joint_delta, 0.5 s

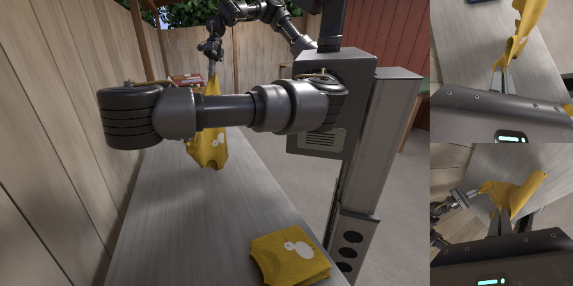R joints 141 27 -120 101 -45 48 0, 502 -112 547, 0 42 -91, 0 -91 -42, 3. L joints 100 45 -101 114 -43 10 76, 521 128 337, 13 -63 -76, -99 -8 -10, 3. Torso joints 848. Base. Camera 81 746 680, 41 -79 -45, -91 -41 -9

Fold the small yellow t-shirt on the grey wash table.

R503545492545530482513498 L595483498526399542539498 B500500500
